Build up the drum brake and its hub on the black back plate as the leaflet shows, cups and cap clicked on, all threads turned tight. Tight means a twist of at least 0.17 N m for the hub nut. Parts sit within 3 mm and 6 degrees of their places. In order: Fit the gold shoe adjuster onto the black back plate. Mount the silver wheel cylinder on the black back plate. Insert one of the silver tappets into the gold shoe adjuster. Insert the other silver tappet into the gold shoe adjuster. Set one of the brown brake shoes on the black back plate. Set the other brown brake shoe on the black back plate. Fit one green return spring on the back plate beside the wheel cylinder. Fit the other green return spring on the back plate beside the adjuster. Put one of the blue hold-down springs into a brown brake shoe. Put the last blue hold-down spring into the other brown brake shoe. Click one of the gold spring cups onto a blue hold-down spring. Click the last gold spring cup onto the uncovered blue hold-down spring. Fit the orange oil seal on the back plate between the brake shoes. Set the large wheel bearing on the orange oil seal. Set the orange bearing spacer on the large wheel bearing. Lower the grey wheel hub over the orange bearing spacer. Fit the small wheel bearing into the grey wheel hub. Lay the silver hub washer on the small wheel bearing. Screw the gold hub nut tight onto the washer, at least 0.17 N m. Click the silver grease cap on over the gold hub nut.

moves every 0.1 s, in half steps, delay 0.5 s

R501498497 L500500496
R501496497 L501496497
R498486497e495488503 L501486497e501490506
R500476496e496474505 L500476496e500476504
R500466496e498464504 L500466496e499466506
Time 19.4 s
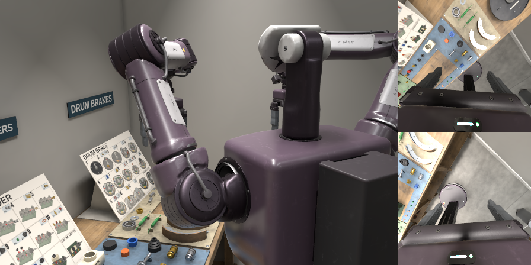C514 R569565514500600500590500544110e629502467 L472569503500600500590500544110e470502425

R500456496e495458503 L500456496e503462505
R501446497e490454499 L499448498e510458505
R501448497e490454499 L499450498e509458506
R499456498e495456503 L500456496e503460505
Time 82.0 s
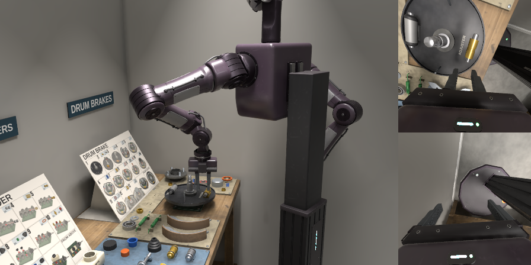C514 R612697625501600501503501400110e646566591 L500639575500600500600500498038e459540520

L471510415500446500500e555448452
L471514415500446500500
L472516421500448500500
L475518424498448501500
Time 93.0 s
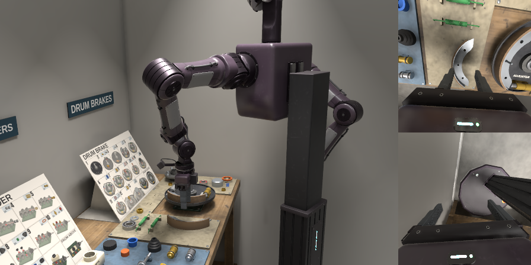C514 R612697624501600501503501400110e646566591 L485643546500600500522500598049e475520493

hold
hold
L501500502
hold
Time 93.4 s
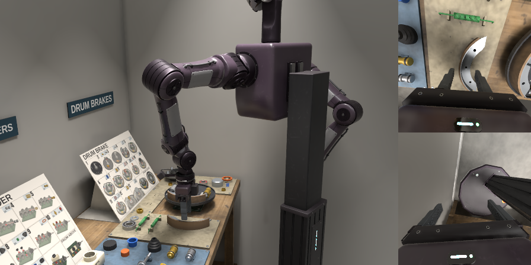C514 R612697625501600501503501400110e646566591 L485650541500600500521500598049e474521494

hold
hold
L501514502
L500530500500498500500
L500536500
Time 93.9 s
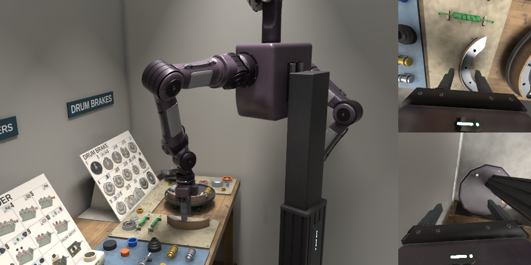C514 R612697625501600501503501400110e646566591 L485650542500600500521500598049e474521494

L501532502
L502522503
L501512502
L502504499
hold
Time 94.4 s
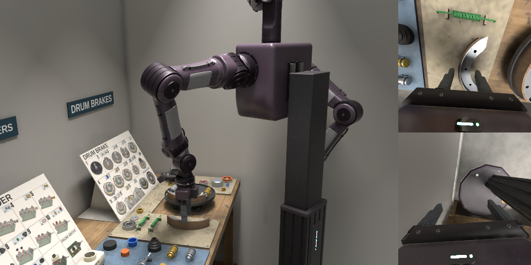C514 R612697625501600501503501400110e646566591 L485654542500600500520500598049e472525497

hold
L503500501501500502473
hold
hold
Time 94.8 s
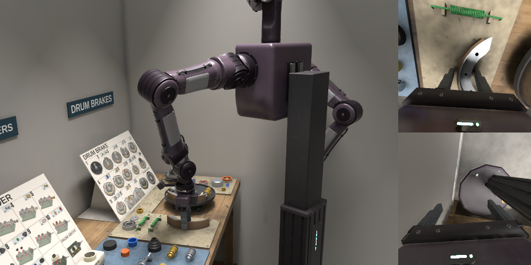C514 R612697625501600501503501400110e646566591 L485659542500600500520500598049e470528498

L501498502
hold
hold
hold
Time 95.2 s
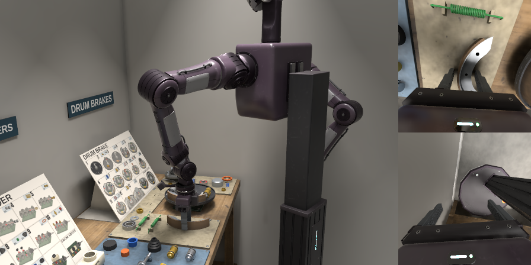C514 R612697625501600501503501400110e646566591 L485659542500600500520500598045e470528498

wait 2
L501478502500502500500
L502454503500506500500
L502436508500522500500
L505426516500538500500
L504432526498548501500
L504446530498552501500
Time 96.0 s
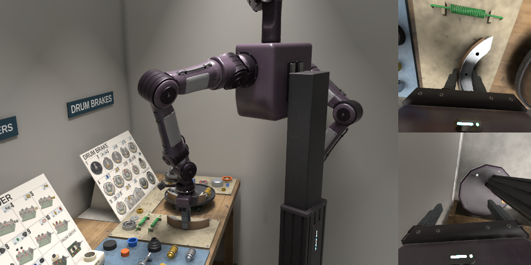C514 R612697625501600501503501400110e646566591 L485659542500600500520500598032e470528498

L504458537500552500500
L505464542500552500500
L506468544500554500500
L507470545500554500500
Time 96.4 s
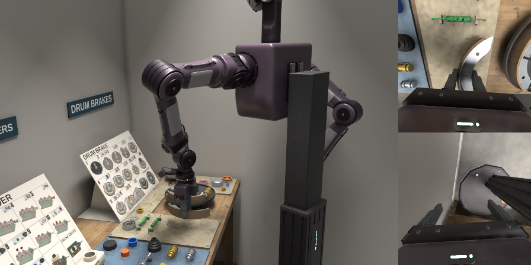C514 R612697625501600501503501400110e646566591 L485646543500600501536499593032e475520493

L506474548500552500500
L507476550500552500500
L508478551500552500500
L506480552500552500500e464524548
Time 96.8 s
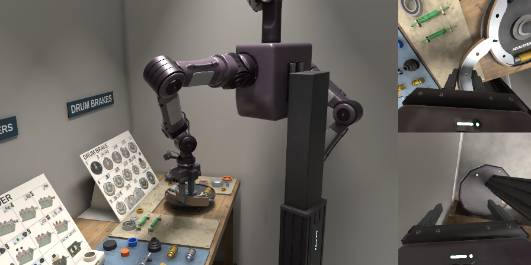C514 R612697625501600501503501400110e646566591 L486636551500600500570500572032e475519493

L506482552500554500500
L507484554500554500500
L511488552500552500500
L507488554500552500500
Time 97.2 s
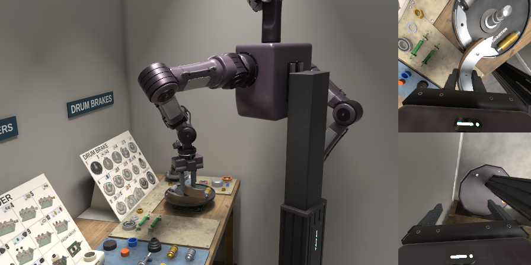C514 R612697625501600501503501400110e646566591 L487631561500600500593500537032e470525498

L507488554500552500500
L507490554501552502500
L509492553501552502500
L509494553500552500500e479500569
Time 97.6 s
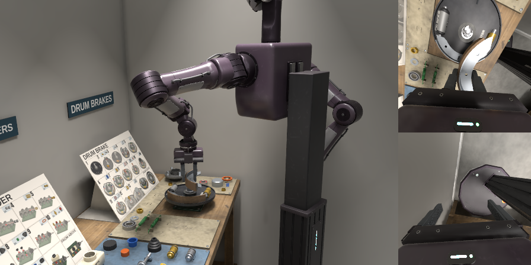C514 R612697625501600501503501400110e646566591 L488627573500600500600500496032e462530510

L508496551500552500500e478484572
L509498549500552500500e482478570
L508500547500552500500e487480567
L507500545500552500500e491476566
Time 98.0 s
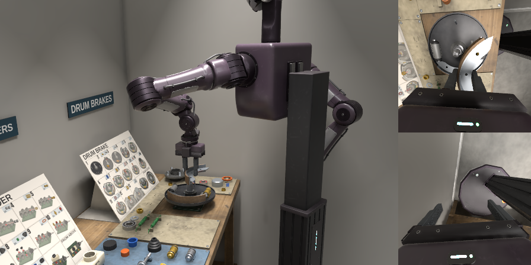C514 R612697625501600501503501400110e646566591 L489625586500600500588500452032e455536527

L508504544500552500500e495484561
L507508542500554500500
L505512539502554499500
L506516536502552499500
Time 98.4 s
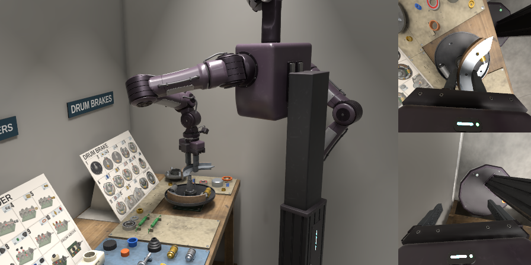C514 R612697625501600501503501400110e646566591 L491625597500600500565500424032e452533539

L507522531501552502500
L506530525501550502500
L503536517500540500500
L502538511500528500500
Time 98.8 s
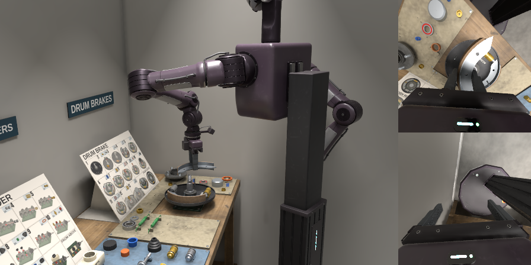C514 R612697625501600501503501400110e646566591 L492627607500600499529499404032e451530553

L502528503500516500500
L502514499
L502506496
hold
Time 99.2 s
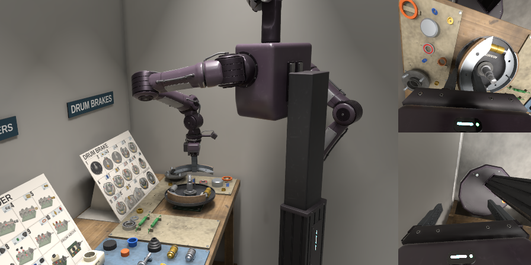C514 R612697625501600501503501400110e646566591 L493632614500600500489500401032e452532561

hold
hold
hold
hold
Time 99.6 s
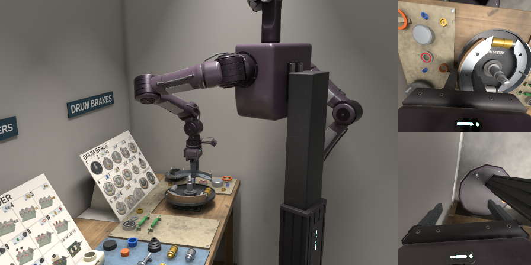C514 R612697625501600501503501400110e646566591 L493639616500600500475500403032e453535564

L501496497
hold
hold
hold
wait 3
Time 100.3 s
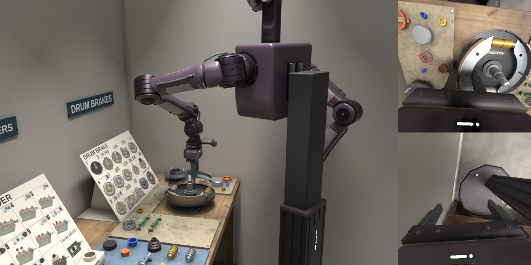C514 R612697625501600501503501400110e646566591 L493639615500600500475500403032e453536564

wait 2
L502506499500502500500
L502516499
L502522499500502500500
L502522499
L503524501
L502526499
L502520499
L502512499
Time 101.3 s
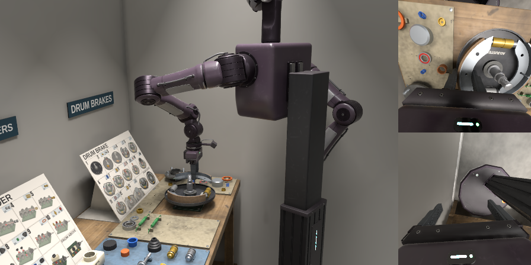C514 R612697625501600501503501400110e646566591 L493642615500600500474500403032e454537564

L502504499
hold
hold
L502502499500500500510
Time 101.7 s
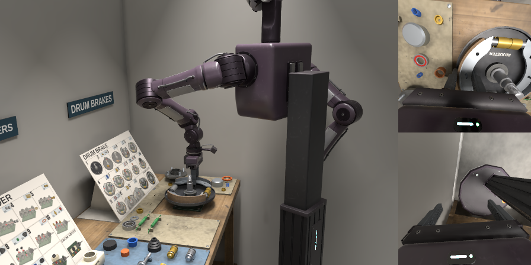C514 R612697625501600501503501400110e646566591 L493647615500600500474500403032e454540565

hold
hold
hold
hold
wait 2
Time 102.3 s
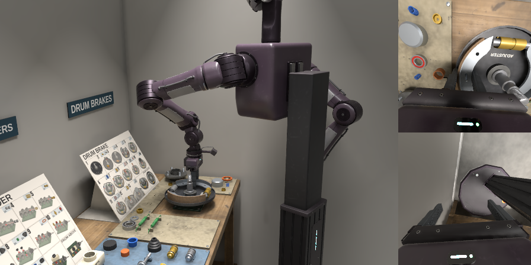C514 R612697625501600501503501400110e646566591 L493649615500600500474500404032e455541565

hold
L501478497
L501454497501500502497
L499436498501496502500
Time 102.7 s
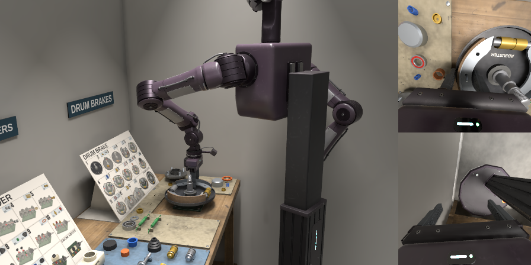C514 R612697625501600501503501400110e646566591 L493650615500600499474500404042e455541565

L498426497500490500500
L486430481499476498500
L473442463500458500479
L459464448500450500500
L450486437500448500486
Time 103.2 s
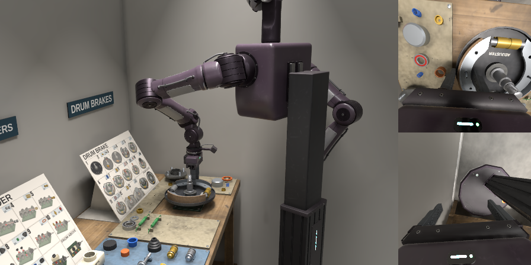C514 R612697625501600501503501400110e646566591 L493643615500600500474500403042e453537563

L443500434500446500500
L440510429498446501500e509486412
L438516425498448501500
L438520425500448500500
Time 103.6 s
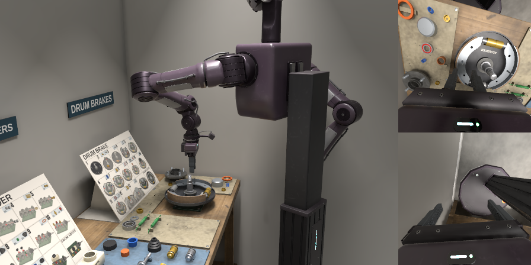C514 R612697625501600501503501400110e646566591 L489630611500600501493501400025e451532555

L437526424500448500500
L440528424500448500500
L440532429500448500500
L442534432498448501500
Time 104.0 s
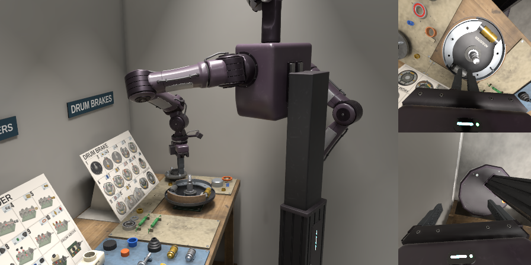C514 R612697625501600501503501400110e646566591 L476629597500600500533500406011e452529535

L449538440498448501500
L457540449501450502500
L470538462501458502500
L484532477500470500500
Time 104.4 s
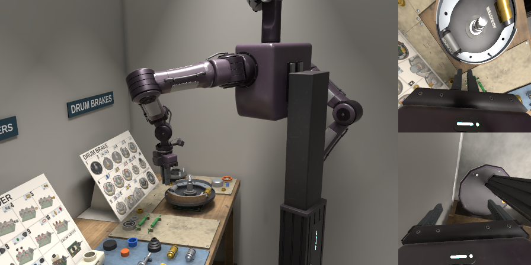C514 R612697625501600501503501400110e646566591 L462635580500600500568500427011e458528517

L495524491500482500500
L502514499
L503506501
hold
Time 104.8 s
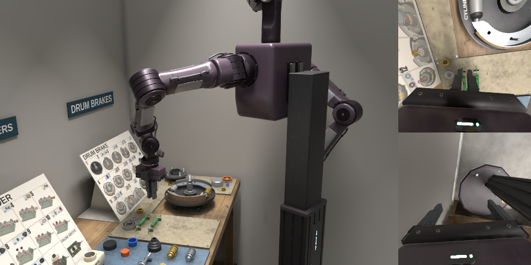C514 R612697625501600501503501400110e646566591 L450644566500600500591500459011e462528509

hold
hold
hold
hold
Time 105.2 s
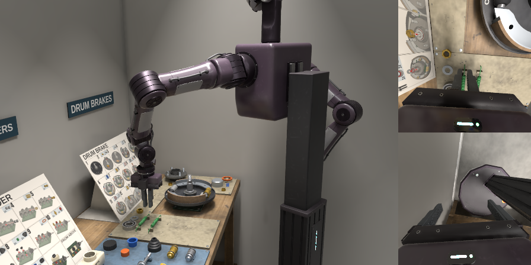C514 R612697625501600501503501400110e646566591 L447650563500600500597500474011e462530510

L504498502
hold
hold
hold
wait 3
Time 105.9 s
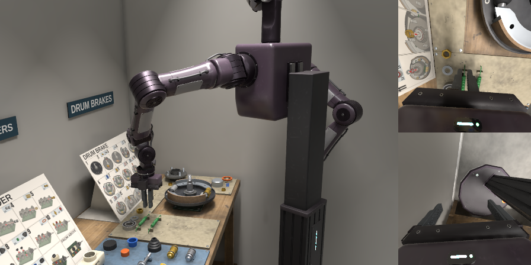C514 R612697625501600501503501400110e646566591 L447650563500600500596500474011e462530510

L502514499498498501500
L502528499e489508521
L502532499
L500528500
L506522499
L504512500
hold
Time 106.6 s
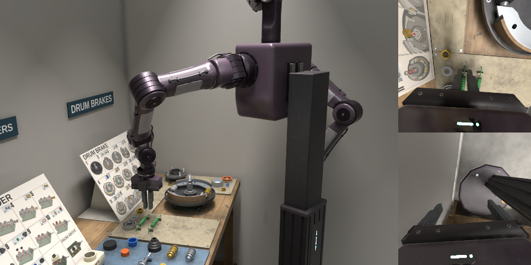C514 R612697625501600501503501400110e646566591 L447653563500600499597500474011e460531513

L502500499
L500498500500500500489
hold
hold
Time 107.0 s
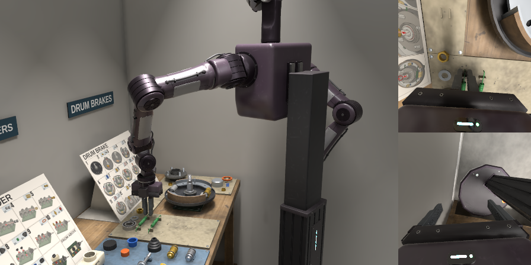C514 R612697625501600501503501400110e646566591 L447658563500600499597500474011e459533515

L503498501
hold
hold
L503478501
L506454506
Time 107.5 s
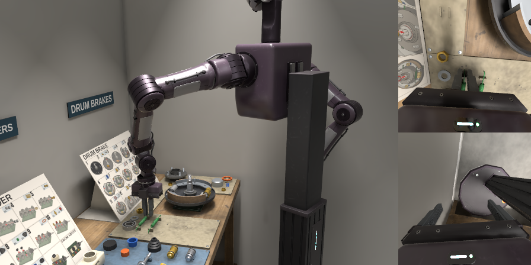C514 R612697625501600501503501400110e646566591 L447659563500600499597500474010e459533515

L519436523
L534430547
L546442568
L555458581
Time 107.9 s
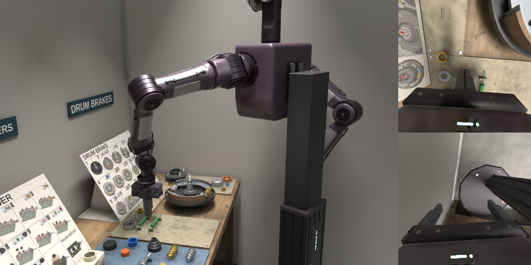C514 R612697625501600501503501400110e646566591 L447658563500600499597500474002e459533515

L556470588e472508562
L557478589e471510574
L559484588e474514584
L562488589e479518588
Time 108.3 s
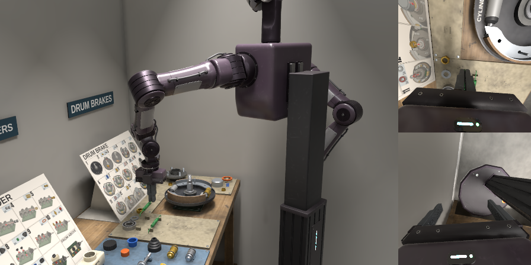C514 R612697625501600501503501400110e646566591 L452644570500600500597500475002e460529512

L562492589e486520595
L557500582e494522593
L542512561e500520573
L526522538
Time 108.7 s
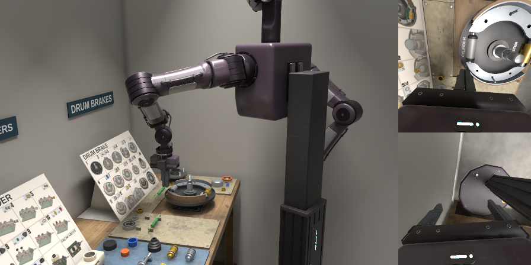C514 R612697625501600501503501400110e646566591 L464639590500600499597500474002e455531525

L512520516
L504514502
hold
hold
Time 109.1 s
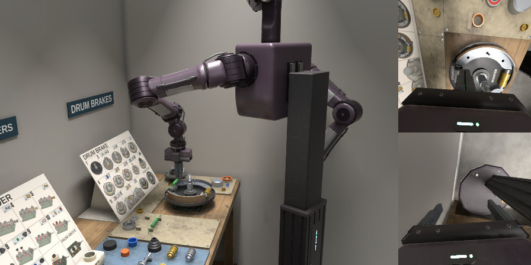C514 R612697625501600501503501400110e646566591 L477638609500600499597500474002e452536546

hold
hold
hold
hold
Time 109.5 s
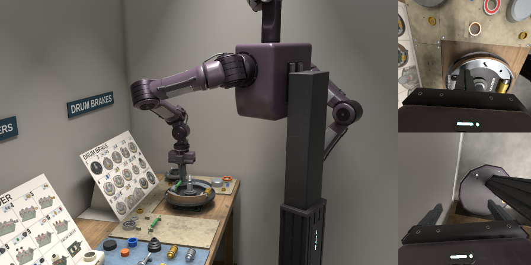C514 R612697625501600501503501400110e646566591 L479642612500600499597500474002e453539553

hold
hold
hold
hold
hold
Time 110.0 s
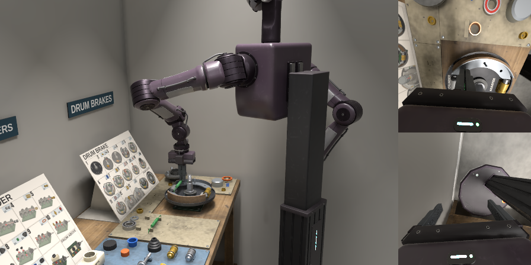C514 R612697625501600501503501400110e646566591 L479642612500600499597500474002e453539553

L502500499
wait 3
L501510497501498502500
L500518496
L501518497
L502512499
L502506499
hold
hold
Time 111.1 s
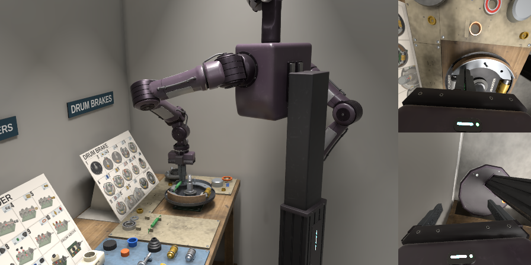C514 R612697625501600501503501400110e646566591 L479643612500600500597500475002e453539552

L503500498500500500510
L502500499500500500506
L502498499
hold
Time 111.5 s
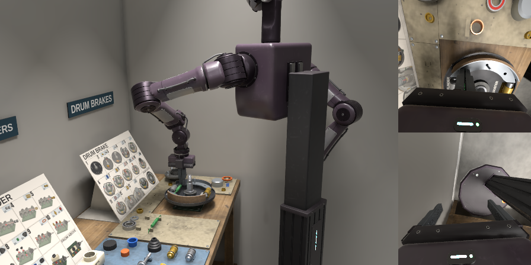C514 R612697625501600501503501400110e646566591 L479646612499600500597501475002e453541553

hold
hold
hold
hold
L502478499
